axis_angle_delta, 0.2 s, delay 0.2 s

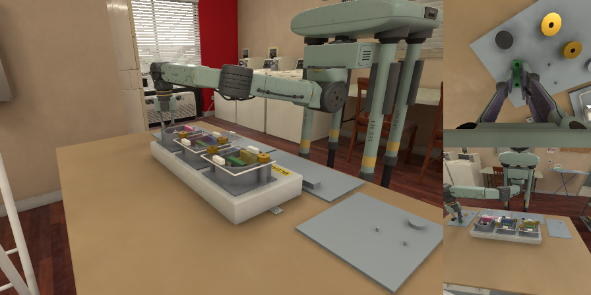R 639 -443 18, 0 -1 -100, -86 51 0, 14. Base. Camera 1073 500 309, -56 -75 -34, -79 61 -3

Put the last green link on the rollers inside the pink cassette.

position: 0.0 0.0 0.6; rotation: -0.03 0.03 1.00 0.2; gripper: 0.8
